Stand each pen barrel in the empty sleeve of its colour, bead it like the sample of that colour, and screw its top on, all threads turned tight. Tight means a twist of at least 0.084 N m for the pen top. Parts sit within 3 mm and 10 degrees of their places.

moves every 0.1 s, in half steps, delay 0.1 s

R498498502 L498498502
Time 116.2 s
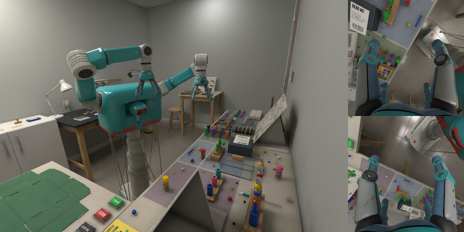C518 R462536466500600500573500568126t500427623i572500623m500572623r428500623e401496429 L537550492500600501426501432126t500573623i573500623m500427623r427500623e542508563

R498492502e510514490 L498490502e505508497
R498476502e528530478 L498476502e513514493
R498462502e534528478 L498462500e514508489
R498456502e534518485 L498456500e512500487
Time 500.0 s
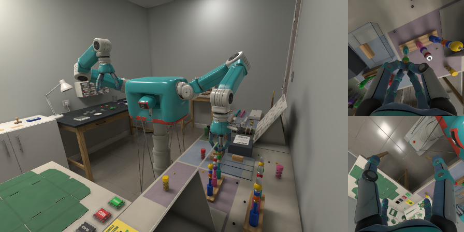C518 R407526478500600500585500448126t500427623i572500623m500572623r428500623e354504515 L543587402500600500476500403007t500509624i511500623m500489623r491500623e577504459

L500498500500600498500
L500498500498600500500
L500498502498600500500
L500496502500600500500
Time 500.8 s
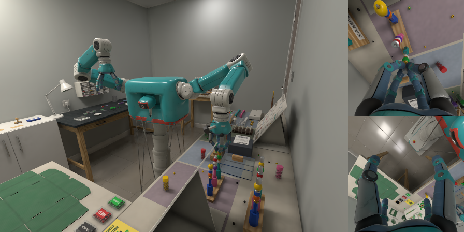C518 R407526478499600500585500448126t500427623i572500623m500572623r428500623e354504515 L543587402500600499402500520007t500509624i511500623m500489623r491500623e579505459

L500498500500600498500
L500498500500600500500
L502498500500600500500
L502496502498600500500
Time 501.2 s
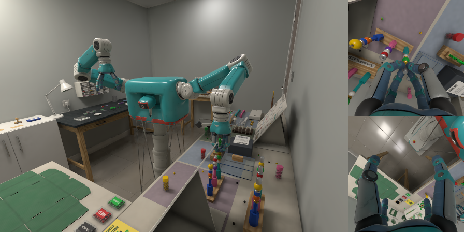C518 R407526478499600500585500448126t500427623i572500623m500572623r428500623e354504515 L543587402500600500442500582007t500509624i511500623m500489623r491500623e579506459

L500498502498598500500
L500498500500582498500
L500496500500562498500
L500496500500536500500m501515491r512500493
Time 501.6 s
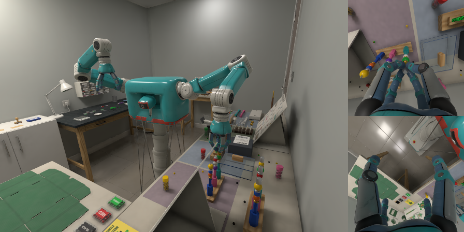C518 R407526478499600500585500448126t500427623i572500623m500572623r428500623e354504515 L543587402500600500505500600007t500509624i511500623m500489623r491500623e580507459

L500498502
L500498502500502500500
hold
Lt500491495i489500494m501512494r510500495
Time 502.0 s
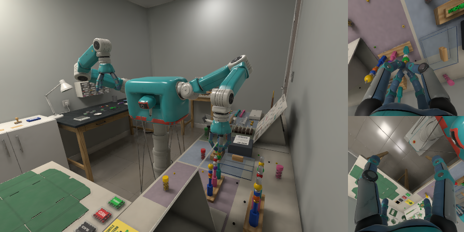C518 R407526478499600500585500448126t500427623i572500623m500572623r428500623e354504515 L543587402500600500516500599006t500509624i511500623m500489623r491500623e580507459

Lt500497498i496500498m500505498r504500498
Lt500501500i501500500m500499500r499500500
Lt500502500i502500500m500498500r498500500
Lt500503500i503500500m500497500r497500500
Lt500504500i504500500m500496500r496500500
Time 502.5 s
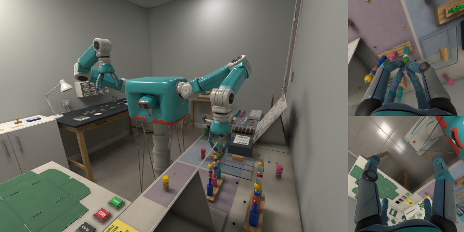C518 R407526478499600500585500448126t500427623i572500623m500572623r428500623e354504515 L543587402500600500516500599011t500512624i513500623m500487624r489500623e580507459

Lt500506500i506500500m500495500r494500500
Li503500500
hold
Lt500501499
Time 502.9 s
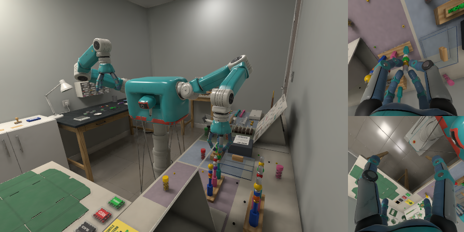C518 R407526478499600500585500448126t500427623i572500623m500572623r428500623e354504515 L543587402500600500516500599021t500517624i518500623m500483624r483500623e580507459

hold
L500496502500496500500
L500496502500490500500
L500496502500472500500
L502498500500452500500
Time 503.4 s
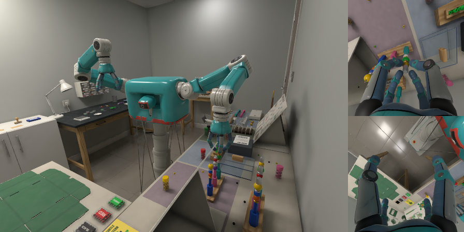C518 R407526478499600500585500448126t500427623i572500623m500572623r428500623e354504515 L543586402500600500512500599022t500518623i518500623m500482624r482500623e580507459

L502498500500428500500
L500498502500410502500
L500496502500402502500
L500496502500398500500
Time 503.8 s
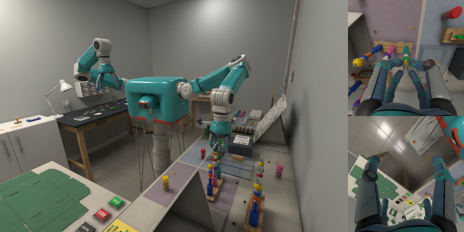C518 R407526478499600500585500448126t500427623i572500623m500572623r428500623e354504515 L543587402500600500461500592022t500518623i518500623m500482624r482500623e579507459

L500498500500398500500
L500498500500398502500
L500498502500398502500
L500496502500400500500
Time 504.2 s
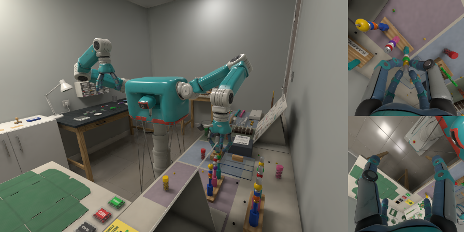C518 R407526478499600500585500448126t500427623i572500623m500572623r428500623e354504515 L543587402500600499408500539022t500518623i518500623m500482624r482500623e579506459

L500498502502400500500
L500498502502398502500
L500498500500398502500
L502496500500398500500
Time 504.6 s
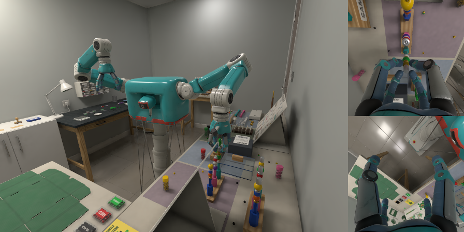C518 R407526478499600500585500448126t500427623i572500623m500572623r428500623e354504515 L543587402500600500407500463022t500518623i518500623m500482624r482500623e579505459

L500496502500398500500
L500498502500398500500
L500498500500400502500
L502498500502400502500e491490498
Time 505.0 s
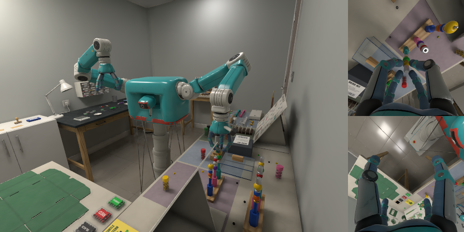C518 R407526478499600500585500448126t500427623i572500623m500572623r428500623e354504515 L542586402501600500459500409022t500518623i518500623m500482624r482500623e578504459

L502498502502398500500
L500498502500398500500
L498496502500400502500
L500496502500400502500
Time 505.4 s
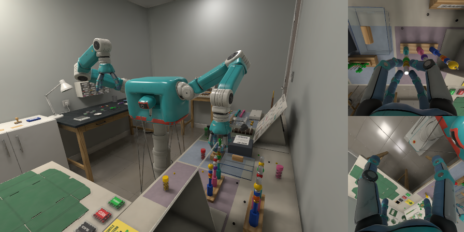C518 R407526478499600500585500448126t500427623i572500623m500572623r428500623e354504515 L543587402501600500535500406022t500518623i518500623m500482624r482500623e576502458

L502498502500398500500
L500498500500398500500
L500498500502398502500
L500496502502400502500
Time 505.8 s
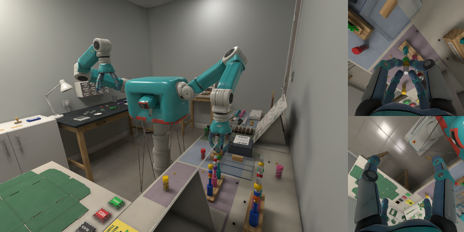C518 R407526478499600500585500448126t500427623i572500623m500572623r428500623e354504515 L543587402500600500586500449022t500518623i518500623m500482624r482500623e572497458

L500496502500400502500
L500498502500400500500
L502498500500416500500
L502496500500438500500
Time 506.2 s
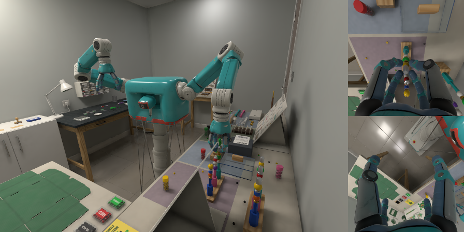C518 R407526478499600500585500448126t500427623i572500623m500572623r428500623e354504515 L542587402500600501595500533022t500518623i518500623m500482624r482500623e565492457

L502496502500464502500
L500498502
L500498502500498500500
hold
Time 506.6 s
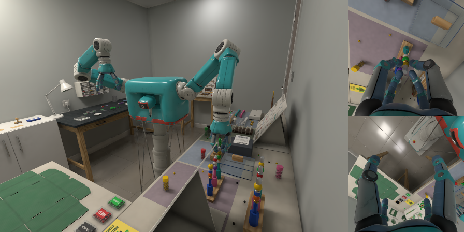C518 R407526478499600500585500448126t500427623i572500623m500572623r428500623e354504515 L543586402499600500580500560022t500518623i518500623m500482624r482500623e562489457

hold
Lt500497500i496500500m500505499r504500500
Lt500495500i495500500m500506499r505500500
Li494500500m500506500r505500500
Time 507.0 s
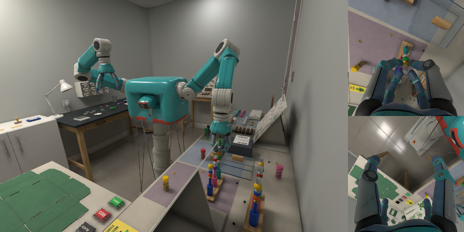C518 R407526478499600500585500448126t500427623i572500623m500572623r428500623e354504515 L543586402500600500580500560019t500516623i516500624m500484623r484500623e562489457

Lt500495500i494500500m500505500r506500500
Lt500495500i494500500m500505500r506500500
Lt500495500i494500499m500506499r506500499
Lt500497498i493500496m500507496r507500496
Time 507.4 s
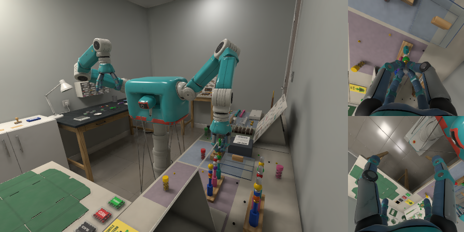C518 R407526478499600500585500448126t500427623i572500623m500572623r428500623e354504515 L543586402500600500580500560009t500511624i511500625m500489624r489500624e562489457

Lt500489493i481500488m500518488r518500488
Lt500481487i471500478m500528479r528500479
Lt500480485i469500475m500529477r530500476
L500496500500502500500t500480486
L500498500500514500500i470500476r529500477e513508501
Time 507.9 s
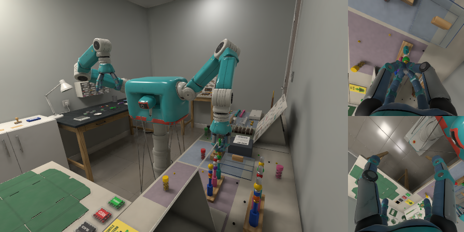C518 R407526478499600500585500448126t500427623i572500623m500572623r428500623e354504515 L543587402500600501580500560006t500510622i509500623m500491623r490500623e562489457

L502498502500530500500t500481487
L500498502500544500500
L500498502500556500500
L500498502498576500500
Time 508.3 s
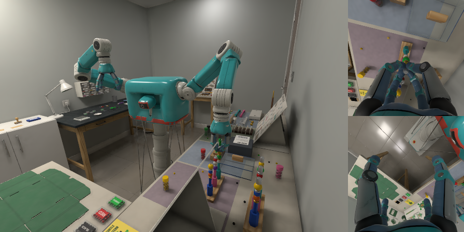C518 R407526478499600500585500448126t500427623i572500623m500572623r428500623e354504515 L543587402500600501589500546005t500509622i509500623m500491623r491500623e565492457

L502498502498592498500
L502498502500584498500
L500498500500566500500
L497498503500538500500
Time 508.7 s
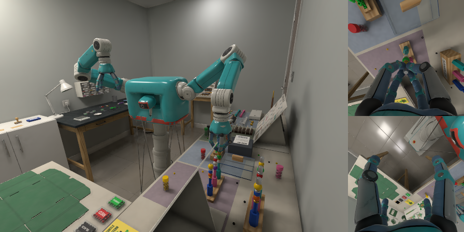C518 R407526478500600500585500448126t500427623i572500623m500572623r428500623e354504515 L543587402500600501598500482005t500509622i509500623m500491623r491500623e571496458

L495498505500514500500
L495498505498522500500
L497498505498544500500
L498498502500554500500
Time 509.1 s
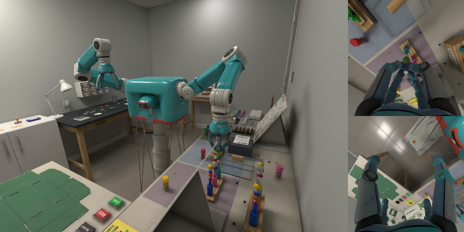C518 R407526478499600500585500448126t500427623i572500623m500572623r428500623e354504515 L542587403500600500591500459005t500510622i509500623m500491622r491500623e572498458

L500498502500556500500
L500498502500556500500
L498498502500556498500
L498496502498556498500
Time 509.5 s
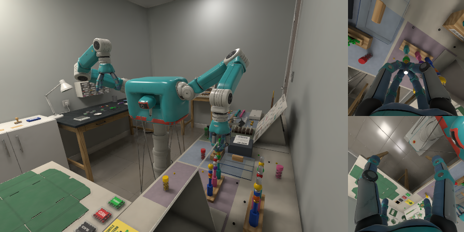C518 R407526478499600500585500448126t500427623i572500623m500572623r428500623e354504515 L542587403500600501566501425005t500509622i509500623m500491623r491500623e575501458

L500498502498556500500
L500498500500554500500
L500496500500554500500
L500498502500556500500
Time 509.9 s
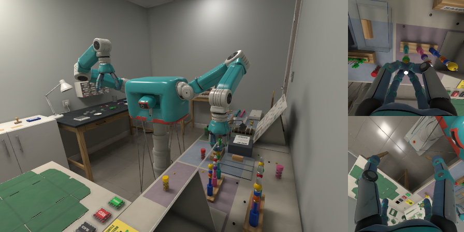C518 R407526478499600500585500448126t500427623i572500623m500572623r428500623e354504515 L542587403501600500529500404005t500510622i509500623m500491623r491500623e576503458

L500498502500556500500
L500496502500556500500
L500496502498556500500
L500498502498556500500
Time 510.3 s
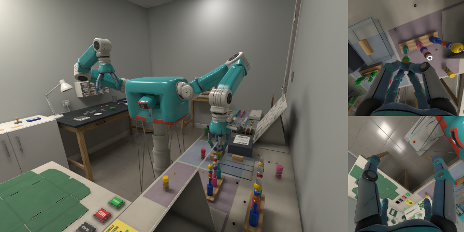C518 R407526478499600500585500448126t500427623i572500623m500572623r428500623e354504515 L542587403501600501487501401005t500510622i509500623m500491622r491500623e577504458

L498498502500556500500
L498498502500556500500
L500496502500556500500
L500496502500556500500
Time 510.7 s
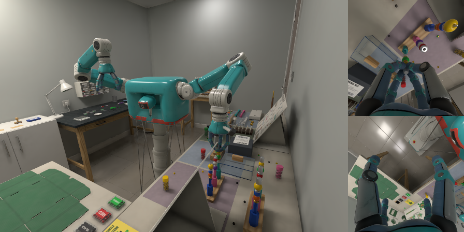C518 R407526478499600500585500448126t500427623i572500623m500572623r428500623e354504515 L542587403500600500447500415005t500510622i509500623m500491622r491500623e578505459

L500498502498556500500
L498498502498556500500
L498496502500558500500
L498498502500558500500
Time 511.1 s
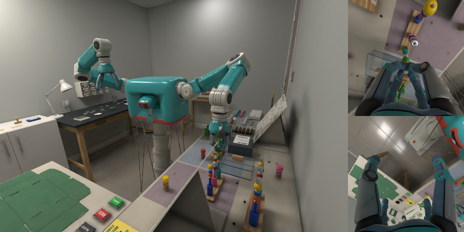C518 R407526478499600500585500448126t500427623i572500623m500572623r428500623e354504515 L542587403500600499416500445005t500510622i509500623m500491622r491500623e578505459

L498498502500556500500
L498496502500556500500
L500498502500556500500
L500498502498556500500
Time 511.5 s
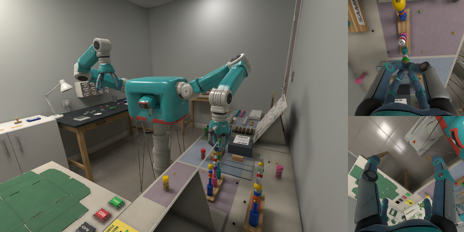C518 R407526478499600500585500448126t500427623i572500623m500572623r428500623e354504515 L542587403500600500401500485005t500510622i509500623m500491622r491500623e579506459

L498496502498556500500
L498496502500556500500
L498498502500556500500
L498498502500556500500
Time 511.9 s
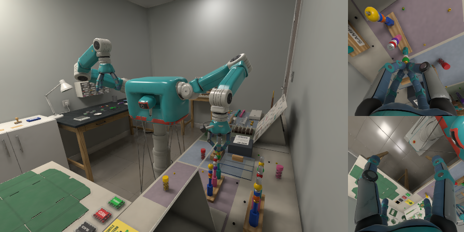C518 R407526478499600500585500448126t500427623i572500623m500572623r428500623e354504515 L542587403500600499404500528005t500509622i509500623m500491622r491500623e579506459

L498496502500558500500
L498498502500558500500
L498498502498556500500
L499496504500556500500
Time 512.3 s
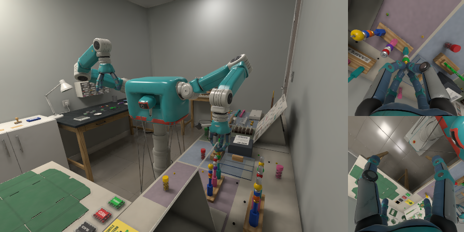C518 R407526478499600500585500448126t500427623i572500623m500572623r428500623e354504515 L542587403500600500425500566005t500509622i509500623m500491623r491500623e579506459

L498496502500556500500
L498498502500556500500
L499498504500556500500
L498498502500558500500
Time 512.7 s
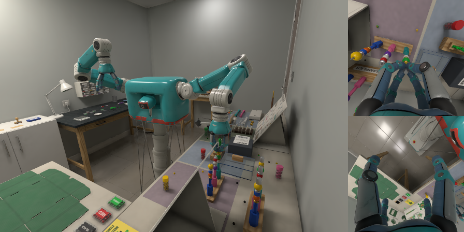C518 R407526478499600500585500448126t500427623i572500623m500572623r428500623e354504515 L542587403500600500458500591005t500509622i509500623m500490623r491500623e579507459

L498498502500558500500
L497496505500556500500
L497496505500554500500
L497498505500536500500
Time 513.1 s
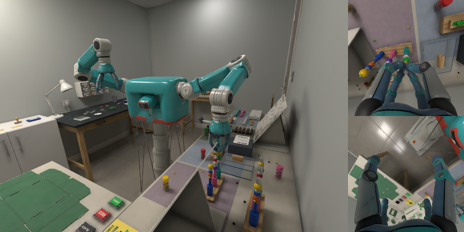C518 R407526478499600500585500448126t500427623i572500623m500572623r428500623e354504515 L542587403500600500500500600005t500509622i509500623m500490623r490500623e580507459

hold
hold
hold
L500496502t500486491i476499484m500523485r523499485
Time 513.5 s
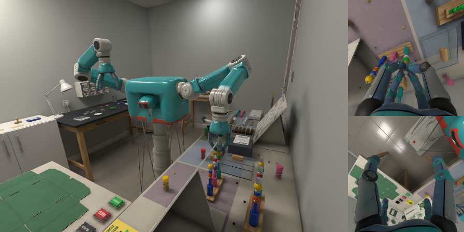C518 R407526478499600500585500448126t500427623i572500623m500572623r428500623e354504515 L542587402500600500516500599005t500509622i509500623m500490623r490500623e580507459

L502496502t500495498i491500496m500509496r509500496
L502496502500496502500t500501500i501500500m500499500r499500500
L504496499500492502500t500502500i502500500m500498500r498500500
L504498499500492500500t500503499i503500499m500497499r498500499
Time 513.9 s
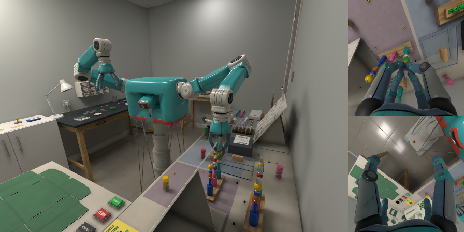C518 R407526478499600500585500448126t500427623i572500623m500572623r428500623e354504515 L542586402499600500515500599008t500511623i510500624m500489624r489500624e580507459

Lt500504499i503500499m500497499r497500499
Lt500505501i506500500m500495500r495500500
Li505500500
Lt500498501i496500500m500504500r504500500
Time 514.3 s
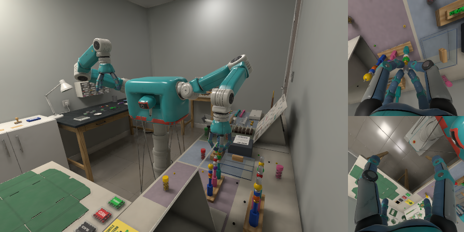C518 R407526478499600500585500448126t500427623i572500623m500572623r428500623e354504515 L543587402499600500512500599016t500515622i514500623m500485623r486500623e580507459

Lt500495500i495500500m500504500r505500500
Lt500495500m500505500r505500500
Lt500495500i495500500m500505500r505500500
Lt500495500i495500500m500505500r505500500
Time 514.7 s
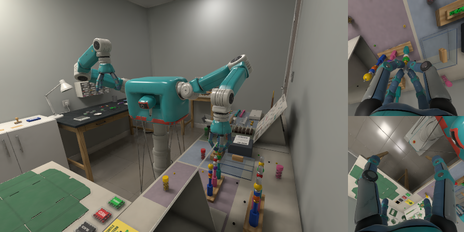C518 R407526478499600500585500448126t500427623i572500623m500572623r428500623e354504515 L543586402499600500512500599011t500512623i512500623m500487623r488500623e580507459

Lt500499499i497500499m500502499r503500499
Lt500496496i493500495m500507495r508500495
Lt500492495i488500492m500512492r512500492
Lt500491495i487500492m500513493r513500492
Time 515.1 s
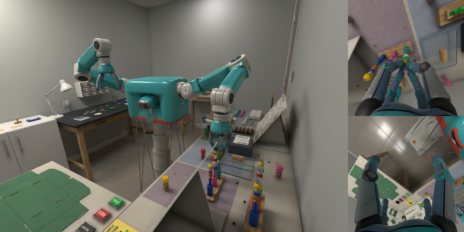C518 R407526478499600500585500448126t500427623i572500623m500572623r428500623e354504515 L543586402499600500512500599009t500511623i511500624m500489623r489500624e580507459

hold
Lm500512494
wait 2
Lt500496498i493500497m500506497r506500497
Lt500501500i499500500m500501500r501500500
Lt500502500i501500500m500499500r499500500
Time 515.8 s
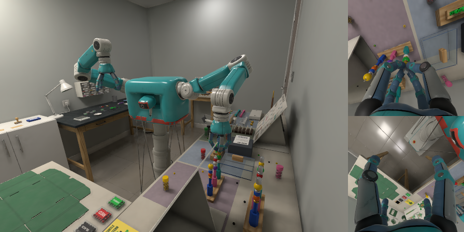C518 R407526478499600500585500448126t500427623i572500623m500572623r428500623e354504515 L543587402499600500512500599007t500510623i511500623m500490623r490500623e580507459

Lt500503500i503500500m500497500r497500500
Lt500503499i504500499m500496499r496500499
Lt500505500i506500500m500494500r493500500
hold
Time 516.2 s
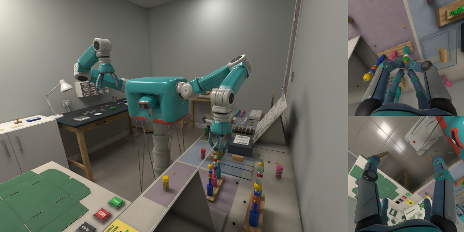C518 R407526478499600500585500448126t500427623i572500623m500572623r428500623e354504515 L543586402499600500512500599013t500514623i513500623m500487623r487500623e580507459

Lt500503501
Lm500498500
hold
Lt500501500m500499500
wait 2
R500494502 L500494502
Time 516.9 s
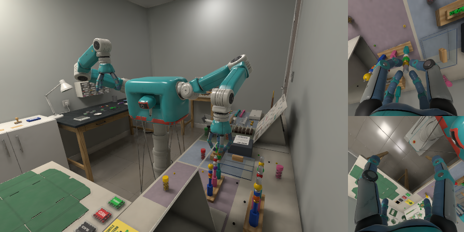C518 R407526478499600500585500448126t500427623i572500623m500572623r428500623e354504515 L543586402499600500512500599024t500519623i518500623m500482623r481500623e580507459

R500484502e501494496 L500484502e502488500
R500468502e501480496 L500468502e502476500
R502456502e502464500 L500456502e502466502
R500448502e504456501 L500448502e502460502
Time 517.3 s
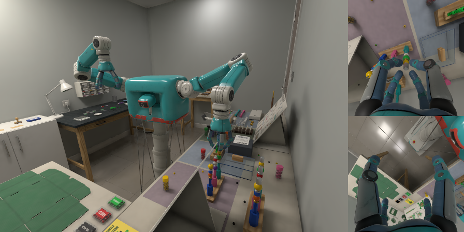C518 R407522478500600500585500448126t500427623i572500623m500572623r428500623e354502515 L543583402499600500512500599024t500519623i518500623m500482623r481500623e580504459

R500446502e505452503 L500446500e502458502
R500454502e502456502 L500452500e502462502
R500460502e500462502 L502460502e504466499
R500458500e500460502 L502458502e504464499
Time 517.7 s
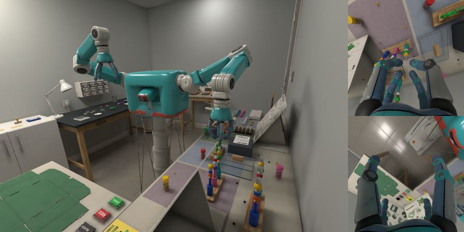C518 R407511478499600500585500448126t500427623i572500623m500572623r428500623e355492515 L542572402499600500512500599024t500519623i518500623m500482623r481500623e580495460

R500456500e500458502 L500456502e502462500
R500458502e500460502 L500458502e502464500
R500460502e500462500 L500460502e502466500
R500460500e500462500 L500460500e502464500
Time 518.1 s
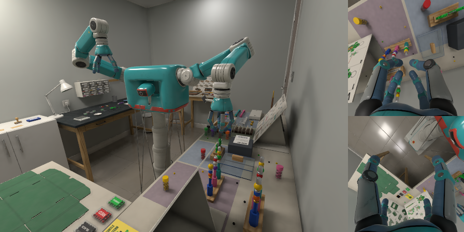C518 R407503478499600500585500448126t500427623i572500623m500572623r428500623e355483515 L543564402499600500512500599024t500519623i518500623m500482623r481500623e581487460

R502466500e498466500 L500466500e502468498
R502480502e496476501 L500480502e501478496
Re496492501
hold
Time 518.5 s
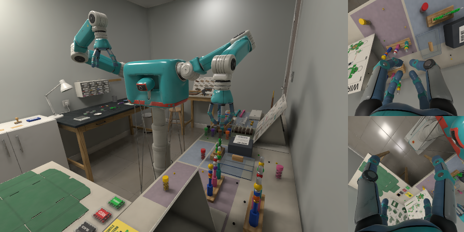C518 R407496478500600500585500448126t500427623i572500623m500572623r428500623e355476515 L543557402499600500512500599024t500519623i518500623m500482623r481500623e581480459

hold
hold
hold
R500496502
L500498502500498500500
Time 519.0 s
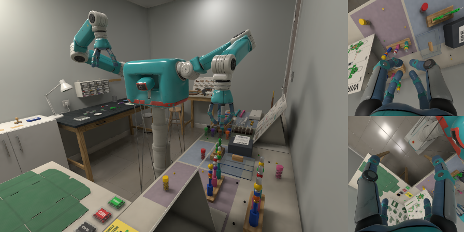C518 R407496478500600500585500448126t500427623i572500623m500572623r428500623e355476515 L543557402499600500512500599024t500519623i518500623m500482623r481500623e581480459

L497500503502496500500
L493502506502492500500
L491504506502488502500
L490508508502484502500
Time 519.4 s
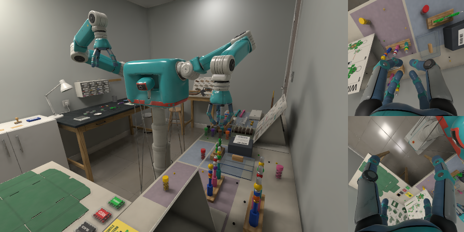C518 R407496478499600500585500448126t500427623i572500623m500572623r428500623e355476515 L542557403500600501508499600024t500519623i518500623m500482623r481500623e581481459

L488510509504480501500
L484510512504476501500
L482512512504472501500
L483514514506470501500
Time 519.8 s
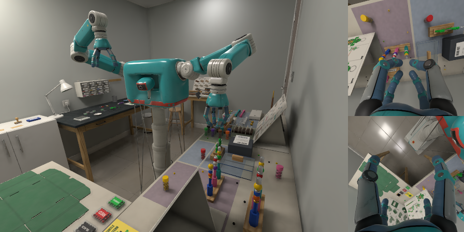C518 R407496478499600500585500448126t500427623i572500623m500572623r428500623e355476515 L538560405498600504490496599024t500519623i518500623m500482623r481500623e582484457

L483514516506466501500e507532492
L483514518506460501500e507536494
L484518520508456500500e507536494
L484514520508454500500e507536496
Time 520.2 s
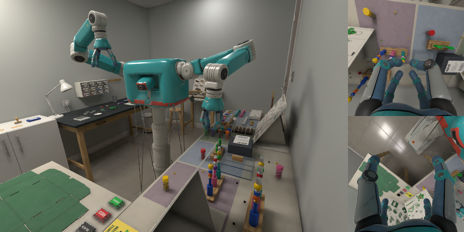C518 R407496478499600500585500448126t500427623i572500623m500572623r428500623e355476515 L534564408496600508463491593024t500519623i518500623m500482623r481500623e583490456

L486514519508450498500e510538500
L490514521508446498500e511540504
L492512520506444499500e514542509
L496510521508440498500e512544510
